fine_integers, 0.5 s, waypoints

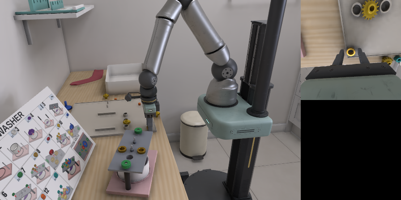R 408 106 827, 0 0 -100, 1 -100 0, 44. Base. Camera 489 995 1372, -9 -90 -42, -99 11 -3
40826,10604,82664,-31372,-121,26,4364,0,0,0

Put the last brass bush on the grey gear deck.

40825,10604,82704,-31372,-116,18,0,15,16,1
